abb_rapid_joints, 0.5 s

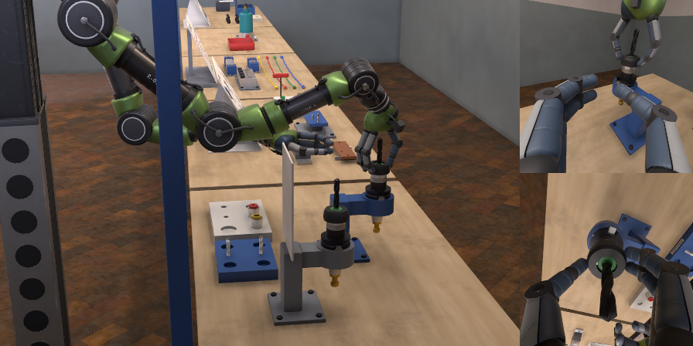R joints 6 41 73 18 -78 154, 746 -253 1031, -1 0 -100, -93 -38 1, 48, tips 0 -33 145, 12 32 146, -12 32 147. L joints -18 10 87 80 -58 14, 649 -104 1031, 82 -57 -9, -57 -82 -2, 24, tips 0 21 145, 12 -20 146, -12 -20 147. Torso joints 667. Base. Camera 153 -1965 1640, 16 93 -33, 98 -18 -1
T_ROB_R: MoveAbsJ [5.6,40.9,73.3,17.9,-78.4,154.3], vmax, fine, tool0;
T_ROB_R: g_MoveTo 48.3;
T_ROB_R: Set_thumb [0.0,-33.2,144.8];
T_ROB_R: Set_index [11.5,32.0,146.4];
T_ROB_R: Set_middle [-11.5,32.5,146.6];
T_ROB_L: MoveAbsJ [-18.1,10.0,87.5,79.8,-58.2,14.1], vmax, fine, tool0;
T_ROB_L: g_MoveTo 23.6;
T_ROB_L: Set_thumb [0.0,20.9,145.2];
T_ROB_L: Set_index [11.5,-19.7,146.3];
T_ROB_L: Set_middle [-11.5,-19.8,146.6];
Set_torso [667.1];
Set_base [0.0,0.0,0.0];

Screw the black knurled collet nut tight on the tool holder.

T_ROB_R: MoveAbsJ [8.5,55.5,45.7,40.5,-105.3,89.0], vmax, fine, tool0;
T_ROB_R: g_MoveTo 51.3;
T_ROB_R: Set_thumb [0.0,-34.3,144.8];
T_ROB_R: Set_index [11.5,34.0,146.4];
T_ROB_R: Set_middle [-11.5,34.3,146.6];
T_ROB_L: g_MoveTo 23.7;
T_ROB_L: Set_thumb [0.0,21.4,145.1];
T_ROB_L: Set_index [11.5,-19.8,146.3];
T_ROB_L: Set_middle [-11.5,-20.2,146.5];
Set_base [0.1,0.0,0.0];
